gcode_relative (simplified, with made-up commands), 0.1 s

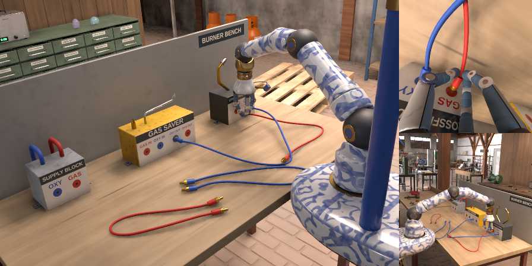R 648 -146 57, 1 2 -100, 0 100 2, 5, tips 0 -20 147, 3 -2 147, -4 6 149. Base. Camera -431 975 743, 70 -57 -44, -65 -75 -6

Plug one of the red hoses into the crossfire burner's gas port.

G91 G1 X0.8 Y-0.7 Z-0.1 A0.0 B0.0 C0.0 S2.9
